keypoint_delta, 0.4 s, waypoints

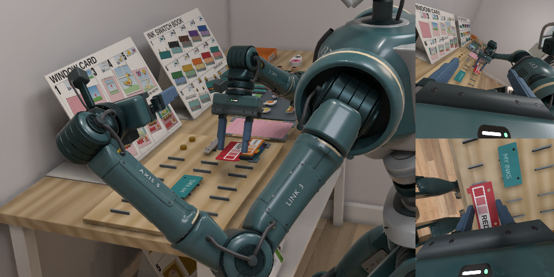R 34 562 1338, -15 91 -38, -93 0 37, 48. L -131 340 1027, 31 7 95, 90 -33 -27, 110. Base. Camera 652, -2 37 93, 100 5 0

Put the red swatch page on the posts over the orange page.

R535503608494500502507500497 L500500500 B500500500
